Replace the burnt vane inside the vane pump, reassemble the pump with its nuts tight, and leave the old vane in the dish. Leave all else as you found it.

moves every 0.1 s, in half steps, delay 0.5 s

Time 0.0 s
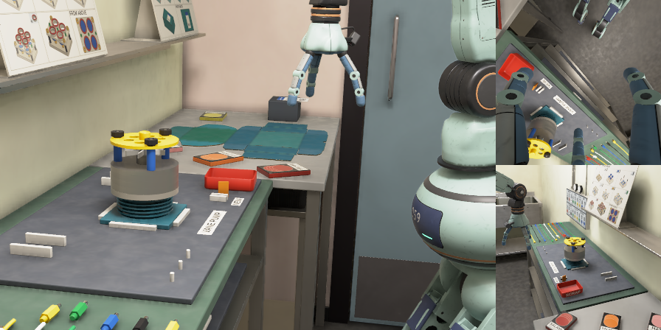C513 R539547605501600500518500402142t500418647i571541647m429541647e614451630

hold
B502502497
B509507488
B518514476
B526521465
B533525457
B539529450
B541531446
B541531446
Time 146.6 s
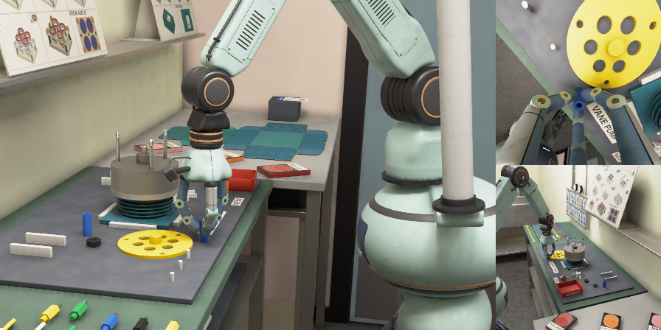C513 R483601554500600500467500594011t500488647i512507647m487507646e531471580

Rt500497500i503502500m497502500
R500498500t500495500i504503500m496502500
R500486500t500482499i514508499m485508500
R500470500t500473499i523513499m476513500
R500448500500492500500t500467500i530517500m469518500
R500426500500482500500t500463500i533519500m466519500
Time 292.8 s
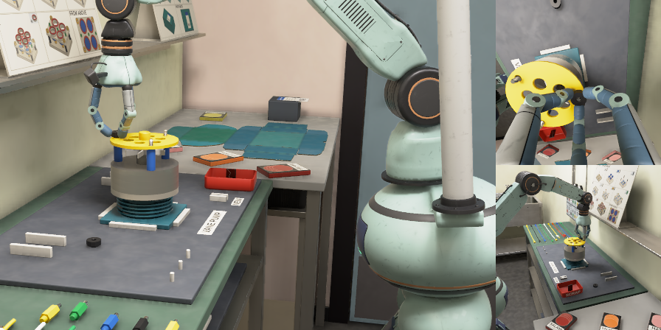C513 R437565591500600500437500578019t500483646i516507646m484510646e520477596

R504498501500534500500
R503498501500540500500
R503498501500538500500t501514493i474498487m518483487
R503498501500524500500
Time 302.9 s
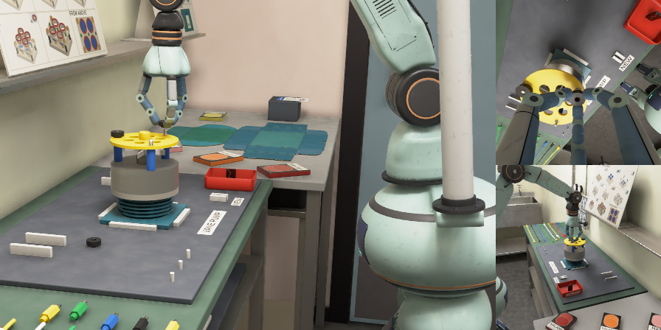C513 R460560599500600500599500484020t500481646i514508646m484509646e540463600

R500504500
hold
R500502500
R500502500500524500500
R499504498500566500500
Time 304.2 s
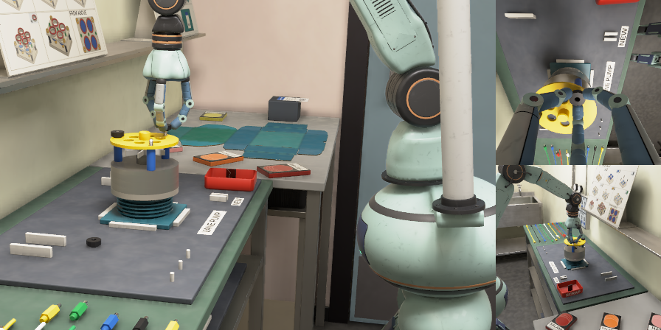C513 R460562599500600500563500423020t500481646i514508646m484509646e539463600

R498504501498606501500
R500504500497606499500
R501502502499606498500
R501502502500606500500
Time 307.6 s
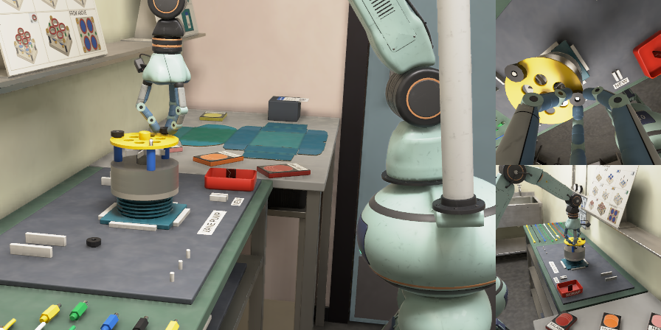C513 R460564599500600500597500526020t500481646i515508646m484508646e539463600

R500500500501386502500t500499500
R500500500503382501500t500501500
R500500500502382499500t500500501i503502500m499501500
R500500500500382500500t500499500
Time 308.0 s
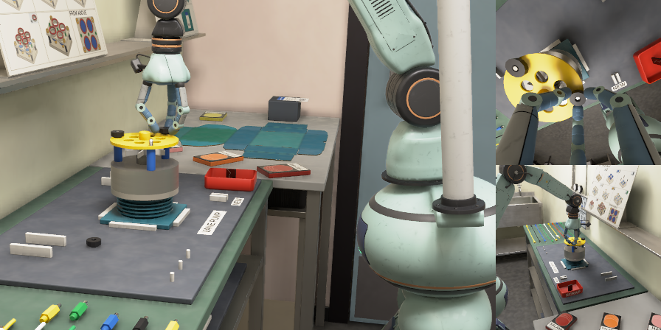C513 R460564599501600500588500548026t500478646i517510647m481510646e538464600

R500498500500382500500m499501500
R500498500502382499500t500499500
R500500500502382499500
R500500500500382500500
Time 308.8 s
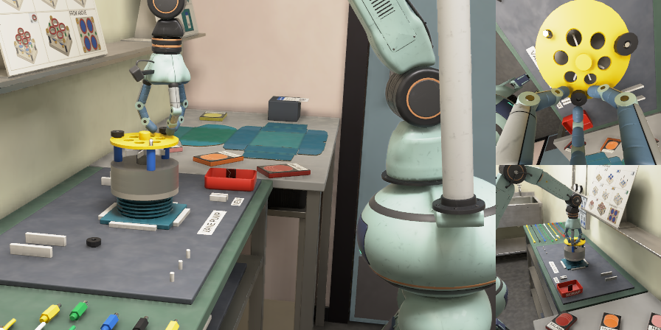C513 R460564599500600500436500577034t500476646i522513647m478512646e538463600

R500498500500382500500
R500500500502382499500
R500500500502382499500
R500500500502380499500
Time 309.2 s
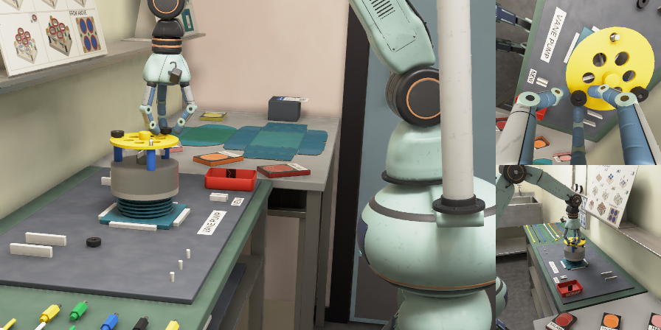C513 R460564599500600500401500511034t500475646i522513647m478512646e538463600

R500500500500382500500
R500498500500384500500
R498498501502382499500
R500500500502380499500
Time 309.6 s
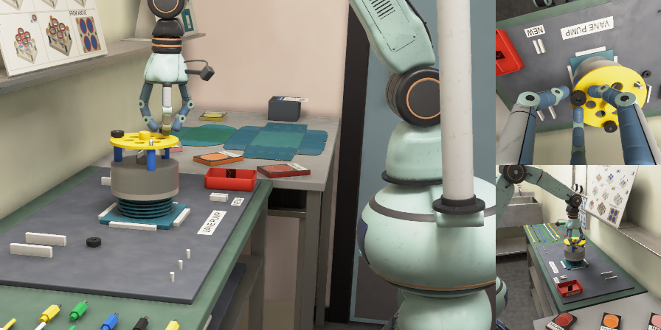C513 R460564599500600500438500422034t500475646i522513647m478513646e538463600

R500500500500382500500
R500500500500382500500
R500500500501382502500
R500500500501390502500
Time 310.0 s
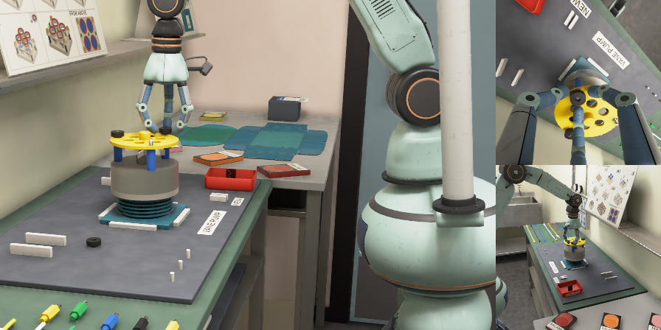C513 R460563599500600500511500401034t500475646i522513647m478513646e538463600

R500498500500432500500
hold
R500500500500496500500
hold
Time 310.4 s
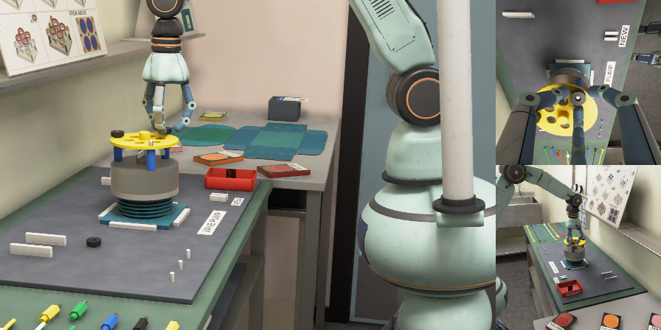C513 R460563599500600500584500446034t500475646i522513647m478513646e538464600

Rt500505500i496497500m503498500
hold
R501502502t500505500i496497500m503498500
Rt500505500i495498500m504498500
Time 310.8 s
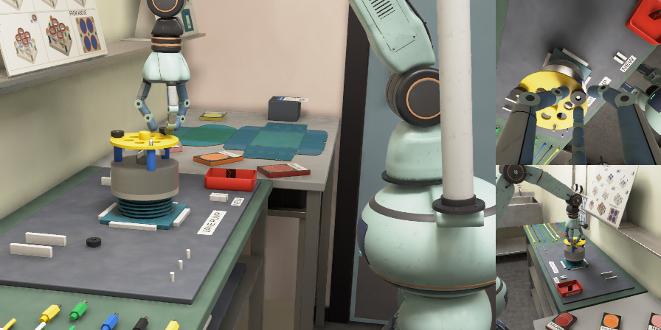C513 R460563599500600500599500485034t500475646i522513647m478513646e538463600

R500500500500502500500t500499500i495498500m504498500
R500500500500506500500t500499500i495498500
R500500500500518500500t500502499i498499499m501499500
R500500500500558500500t500508498i492496496m506496497
R500502500500596500500t500513495i486493492m513492493
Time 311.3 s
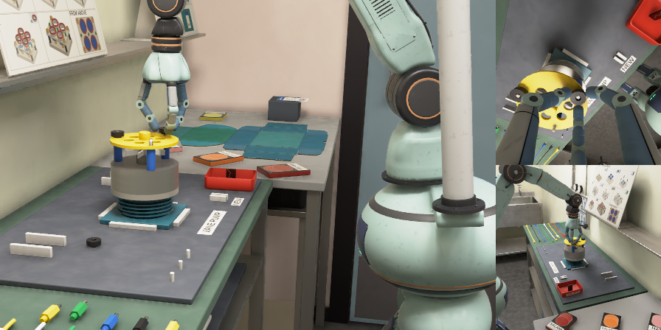C513 R460563599500600500599500485026t500480647i518510647m481511646e538463600

R500502500500614500500t500515494i483491490m516490491
R499500498500618500500t500513494
R499500498498620501500
R500500500498620501500
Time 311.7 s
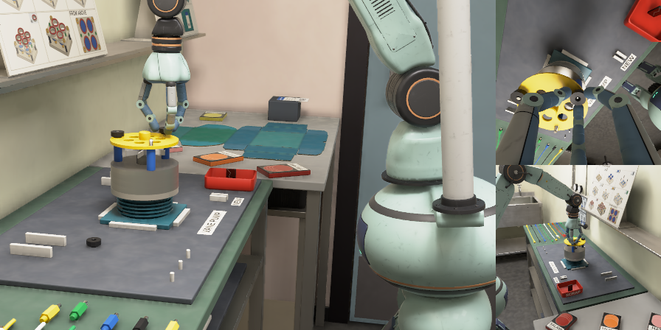C513 R460563599500600500596500473023t500480647i516509647m483510647e539463600

R500500500497620499500i483493491
R498500501499618498500
R498500501500618500500
R500500500500620500500
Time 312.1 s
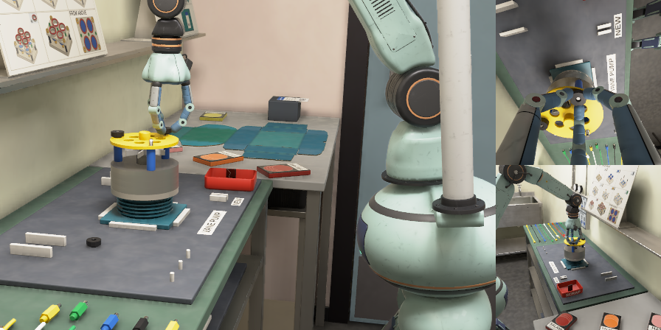C513 R460564599500600500543500410020t500482647i515508646m485511646e539463600

R498500501498620501500
R498500501498618501500
R501500502500620500500
R499500503500620500500
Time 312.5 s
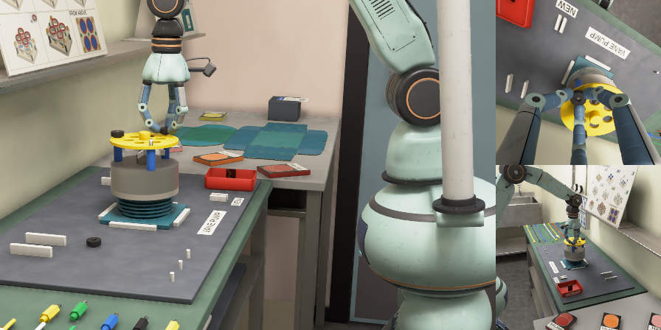C513 R460564599501600500456500410020t500482646i515508646m485511646e538464600

R499500503500620500500i483494491m514488491
R501500502498620501500
R501500502499620503500
R501500502500620500500
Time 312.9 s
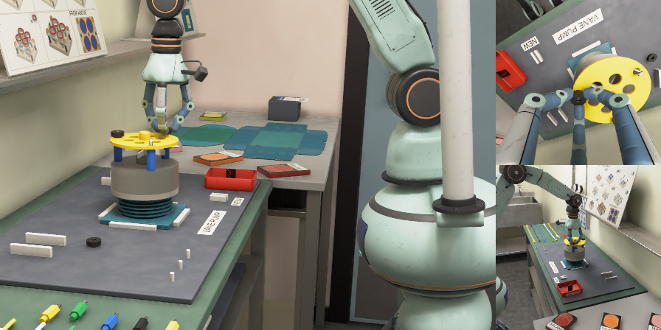C513 R460564599500600500405500468020t500482646i515508646m485511646e538464600

R501500502500620500500
R501500502500620500500
R503500501500618500500
R503500501498620501500
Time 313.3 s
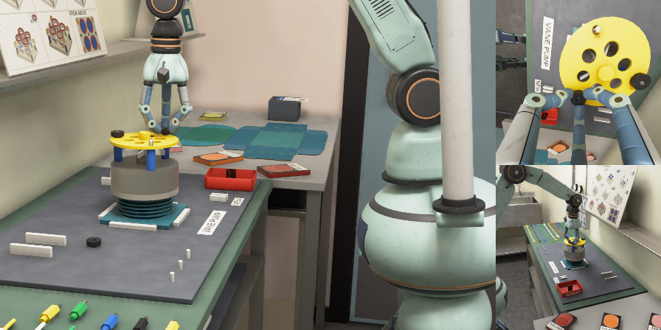C513 R460564599500600500416501555020t500482646i515509646m485511646e538464600

R503500501498618501500
R503500501500620500500
R502500499500618500500
R502500499500610500500
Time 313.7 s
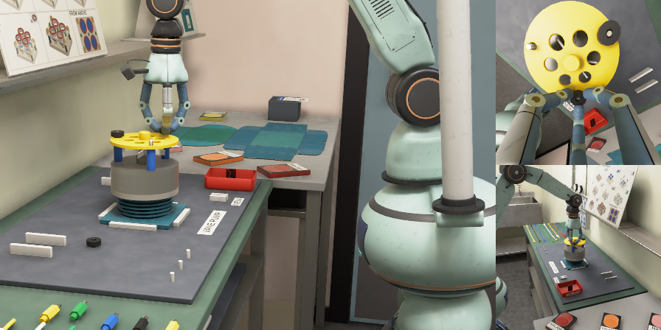C513 R460564599500600500491500600020t500482646i515509646m485510646e538464600

R502500499500570500500
hold
R502500499500504500500
hold
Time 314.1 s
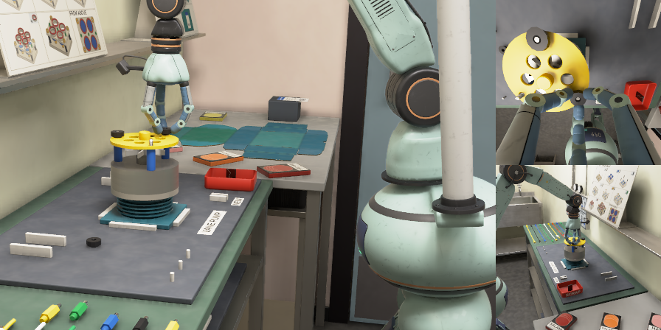C513 R460564599500600500573500569020t500482646i515509646m484510646e538464600

Rt500510495i487496494m511492494
Rt500503498i496499498m504497498
R502500499500496500500t500499500i501501500m499500500
R500500500500490500500t500497500i503502500m497502500
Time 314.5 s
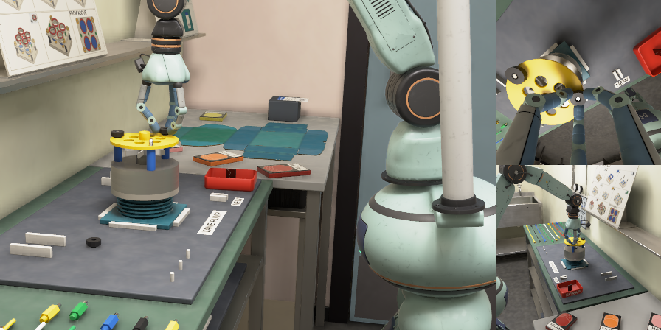C513 R460564599500600500597500522020t500482646i515509646m484510646e538463600

R500500500500478500500t500496500i504503500m496503500
R500500500500440500500t500494500i505503500m494503500
R500500500502402499500t500496500m497501500
R500500500502384499500
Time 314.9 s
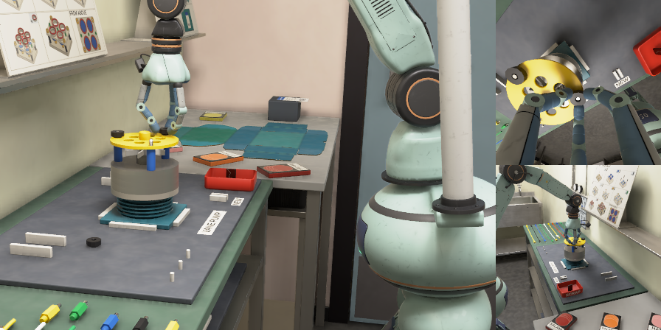C513 R460564599500600500597500523022t500481646i516509646m484510646e538463600

R499500498500382500500
R500498500500382500500
R500498500502382499500
R500500500502382499500
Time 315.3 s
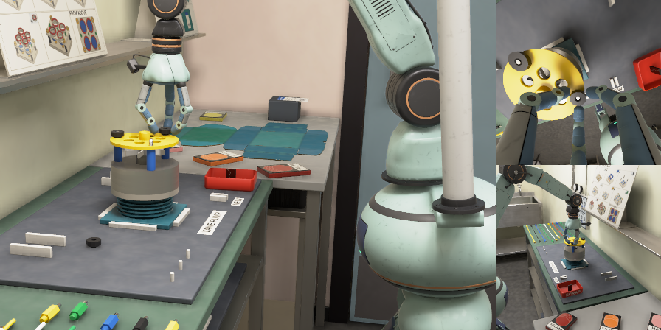C513 R460564599500600500585500553032t500476647i520512646m479513646e538463600

R500502500500382500500
R500500500500382500500
R500500500500382500500
R500500500502380499500
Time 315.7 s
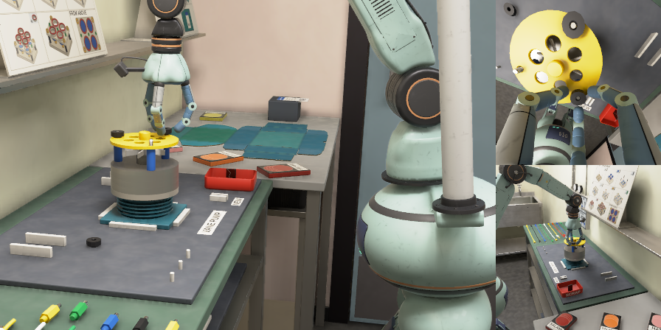C513 R460564599500600500512500599034t500475647i522512646m479513646e538463600

R500500500502382499500
R500500500500382500500
R500500500500380500500
R500500500502380499500
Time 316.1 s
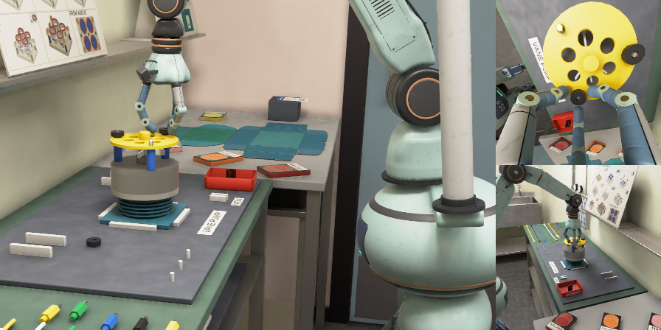C513 R460564599500600500430500572034t500475647i522512646m479513646e538463600

R500500500502382499500
R500500500500382500500
R500500500500380500500
R500500500502382499500
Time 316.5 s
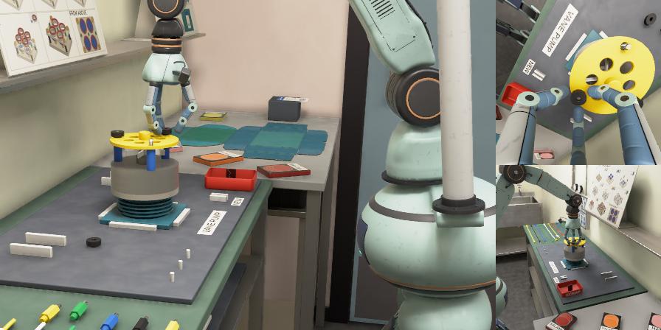C513 R460564599500600500401500490034t500475647i522512646m479513646e538463600

R500500500502382499500
R500500500500382500500
R500500500500382500500
R500500500501382502500
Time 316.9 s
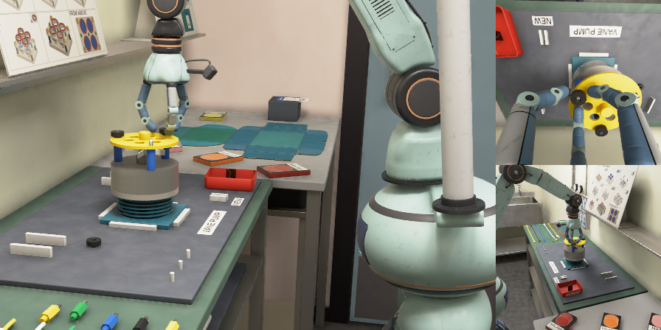C513 R460564599500600500446500416034t500475647i522512646m479513646e538463600

R500500500503380501500
R500500500502382499500
R500500500500390500500
R500500500500430500500
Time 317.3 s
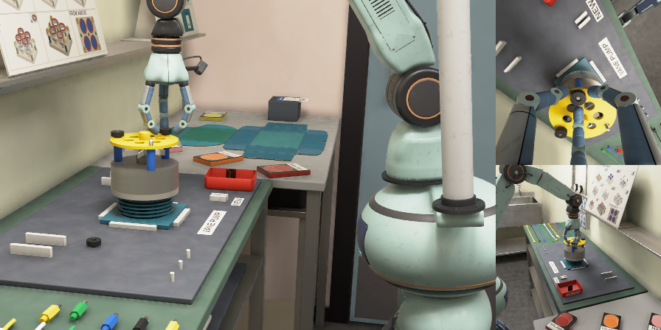C513 R460564599500600500531500405034t500475647i522512646m479513646e538464600

hold
hold
hold
Rt500505500i496498500m503498500
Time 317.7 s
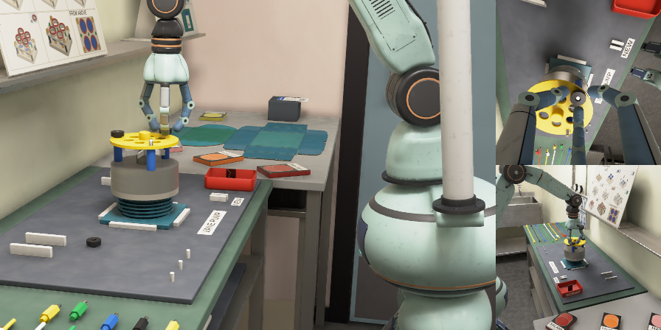C513 R460564599500600500593500464034t500475647i522512646m479513646e538464600

hold
Rt500505500i496498500m503498500
R500500500500502500500t500505500i496497500m503498500
R500500500500506500500t500505500i496497500m503498500
R500500500500518500500t500500499i496497500m503498500
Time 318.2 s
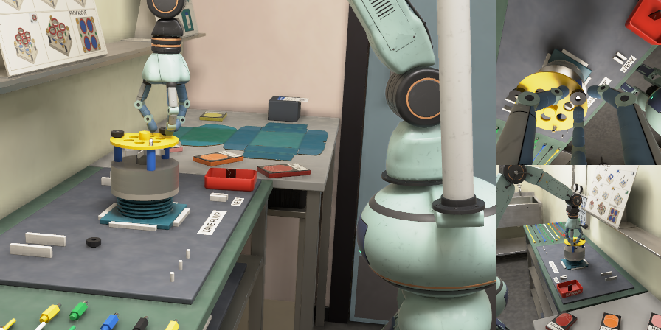C513 R460564599500600500599500484034t500475647i522512646m479513646e538463600

R502500499500556500500t500499499i500500499m504498500
R502502499500596500500t500505498i495497497m503498498
R500502500498616501500t500512496i489494494m509495495
R501500502498618501500t500516494i483491492m514492492
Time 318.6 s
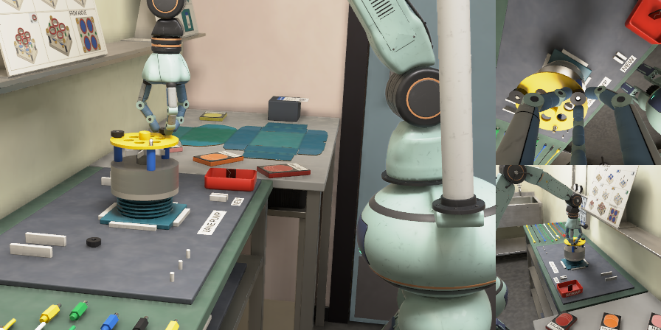C513 R460564599500600500599500483024t500480647i517510647m482511646e538463600

R501500502500618500500t500515493i483491491m514491492
R500500500500620500500i484490491
R502500499498622501500i485489491
R500500500498620501500t500513494
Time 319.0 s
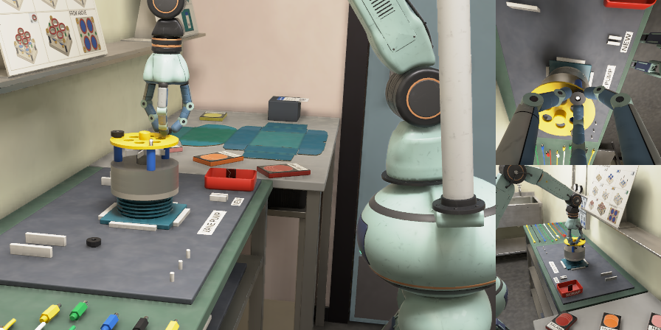C513 R460564599500600500577500436022t500480647i517509646m484509646e538463600

R500500500497618499500
R500500500499618498500
R500500500500620500500
R500500500500618500500
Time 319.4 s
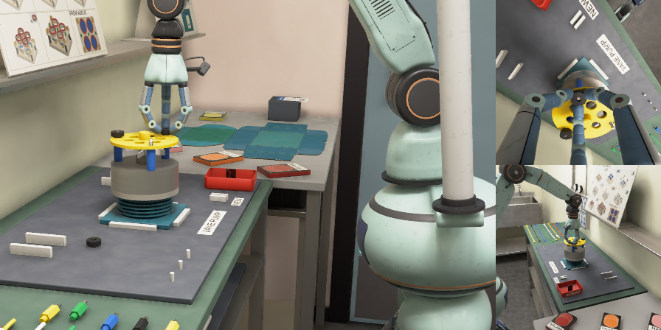C513 R460564599500600500498500400020t500482646i515510646m484510646e538463600

R500500500498618501500
R500500500498620501500
R500500500500620500500
R500500500500620500500
